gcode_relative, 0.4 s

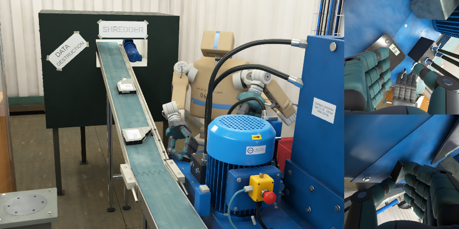R 757 126 41, 53 60 -61, -33 80 50, 20, tips 0 -28 180, 43 18 184, 14 18 184, -14 18 184, -43 18 184. L 646 353 182, 47 -16 -87, 88 0 48, 56, tips 0 43 180, 43 -39 184, 14 -39 184, -14 -39 184, -43 -39 184. Camera 2260 835 742, -85 -44 -29, -47 88 3

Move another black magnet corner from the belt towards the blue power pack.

T1 G91 G1 X-0.1 Y0.0 Z0.6 A0.0 B0.0 C0.0 S29.0
T1 M100 (thumb) 0.0 -7.2 0.5
T1 M100 (index) 0.0 7.3 0.3
T1 M100 (middle) 0.0 8.3 0.3
T1 M100 (ring) 0.0 8.3 0.3
T1 M100 (little) 0.0 8.3 0.3
T2 G91 G1 X17.9 Y-11.6 Z-10.0 A-7.7 B5.6 C12.2 S56.4
